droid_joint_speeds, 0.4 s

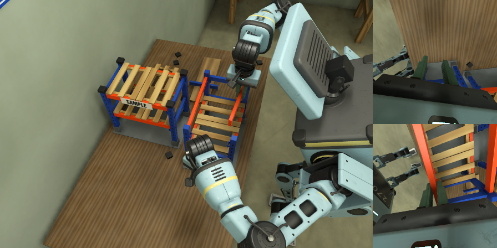R joints 153 17 -91 98 125 -95 -3, 405 -23 349, -2 -1 -100, 100 -9 -2, 11. L joints 145 57 -105 108 106 -93 -60, 476 301 233, 0 1 -100, 94 -35 0, 35. Torso joints 383. Base. Camera 353 724 1198, 20 -54 -82, -95 -30 -4

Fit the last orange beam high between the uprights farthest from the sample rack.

[-0.01, -0.13, 0.04, -0.02, 0.00, 0.03, -0.06, 1.00, 0.00, 0.00, 0.00, 0.00, 0.00, 0.00, 0.00, 0.69, -0.001, 0.000, 0.000, 0.000]
